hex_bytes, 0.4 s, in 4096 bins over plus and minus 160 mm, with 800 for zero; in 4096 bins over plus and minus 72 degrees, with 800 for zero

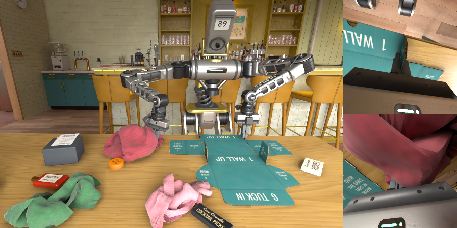R -83 387 842, -16 99 6, -91 -17 37, 1. L 380 381 888, -1 100 0, 100 1 -2, 2. Base. Camera 402, 0 28 96, 100 0 0

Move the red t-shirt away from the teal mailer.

85096F7728958037E0FFF800800800800800800FF0800800800
